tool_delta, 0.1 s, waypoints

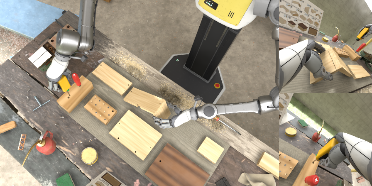R -326 1007 478, -2 100 -1, -63 -2 -78, 35, tips 14 25 134, 25 76 135, 7 76 135, -11 45 62. L 131 1166 405, -73 45 52, 59 1 81, 83, tips 10 0 134, 25 -99 136, 7 -100 135, -11 -101 131. Base. Camera 2055, 2 92 40, 100 -2 0

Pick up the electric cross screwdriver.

R580458506501501500486t504543482i497475492m499478491r500500499 L500500500499500501486t497453494i500525499m499514499r499509501 B500501500
